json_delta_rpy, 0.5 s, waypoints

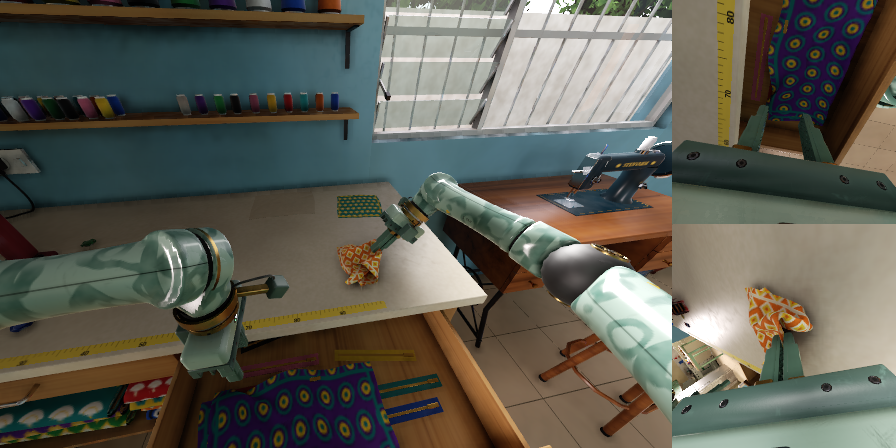R 655 -205 180, 0 65 -76, 0 -76 -65, 2. L 416 111 205, 0 -1 -100, -100 0 0, 40. Base. Head -10 35. Camera 219 -15 587, 81 -14 -57, -17 -98 0

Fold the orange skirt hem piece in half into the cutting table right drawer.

{"right": {"position": {"x": -0.3, "y": -13.3, "z": -12.4}, "rotation": {"roll": 4.7, "pitch": -0.1, "yaw": 0.0}, "grip": 0.03}, "left": {"rotation": {"roll": 0.0, "pitch": -0.1, "yaw": -0.4}}, "base": {"forward": -0.7, "left": 0.3, "turn_left": 0.0}, "head": {"pan": -0.1, "tilt": 0.0}}
